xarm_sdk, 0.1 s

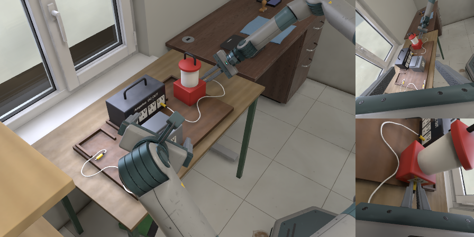R 783 -326 821, 66 37 -65, 75 -29 60, 11. L 638 347 1183, 31 -79 -53, -92 -12 -36, 128. Base. Camera 367 818 1741, 31 -65 -69, -91 -42 -2
right.set_servo_cartesian([783.0, -326.0, 821.2, 137.5, -27.6, 92.1])
right.set_gripper_position(70)
left.set_servo_cartesian([637.8, 347.1, 1182.8, -145.6, -50.1, -110.3])
left.set_gripper_position(850)
base.move(0.0, 0.0, 0.0)

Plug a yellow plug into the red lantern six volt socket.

right.set_servo_cartesian([785.4, -320.0, 820.8, 136.6, -29.7, 94.3])
right.set_gripper_position(3)
left.set_servo_cartesian([637.7, 347.9, 1182.7, -145.4, -50.2, -110.5])
